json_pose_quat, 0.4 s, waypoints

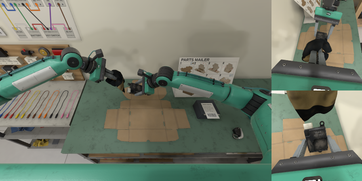R 577 -8 220, 29 59 -76, 94 -5 33, 63. L 568 108 327, 24 -68 -69, -94 1 -34, 3. Base. Head 0 50. Camera 133 1 739, 64 0 -77, 0 -100 0
{"right": {"position": [0.577, -0.008, 0.220], "rotation": [0.100, -0.641, -0.683, -0.335], "gripper": 0.063}, "left": {"position": [0.568, 0.108, 0.327], "rotation": [0.143, 0.601, -0.696, 0.366], "gripper": 0.003}, "base": [0.000, 0.000, 0.000], "head": [0.001, 0.873]}

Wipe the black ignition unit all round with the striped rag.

{"right": {"position": [0.525, -0.019, 0.120], "rotation": [0.053, -0.774, -0.623, -0.099], "gripper": 0.054}, "left": {"position": [0.548, 0.111, 0.227], "rotation": [0.221, 0.660, -0.675, 0.245]}, "base": [0.000, 0.000, -0.001]}
